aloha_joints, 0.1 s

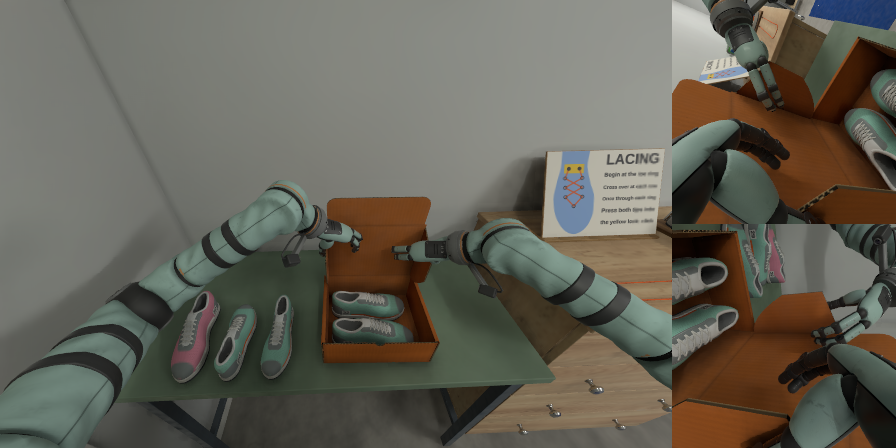R joints 54 55 -38 108 89 -57 -37, 553 -112 1025, 66 10 -74, -7 100 7, 64, tips 14 -1 104, 18 75 105, 3 75 105. L joints 62 40 -34 107 87 -90 10, 533 62 1046, 38 6 -92, -29 96 -5, 60, tips 14 -2 105, 18 -75 105, 3 -75 106. Torso joints 260. Base. Camera 141 12 1403, 81 12 -58, 13 -99 -1
[1.084, 0.690, -0.591, 1.864, 1.514, -1.571, 0.167, 0.75, 0.014, -0.002, 0.105, 0.018, -0.075, 0.105, 0.003, -0.075, 0.106, 0.950, 0.951, -0.660, 1.889, 1.552, -1.000, -0.643, 0.79, 0.014, -0.001, 0.104, 0.018, 0.075, 0.105, 0.003, 0.075, 0.105, 0.260, 0.000, 0.000, 0.000]

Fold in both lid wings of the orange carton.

[1.108, 0.679, -0.606, 1.836, 1.564, -1.584, 0.106, 0.56, 0.014, -0.007, 0.105, 0.017, -0.075, 0.105, 0.003, -0.075, 0.105, 0.932, 0.947, -0.664, 1.905, 1.536, -0.986, -0.729, 0.73, 0.014, 0.004, 0.104, 0.018, 0.075, 0.105, 0.003, 0.075, 0.105, 0.260, 0.000, 0.000, 0.000]
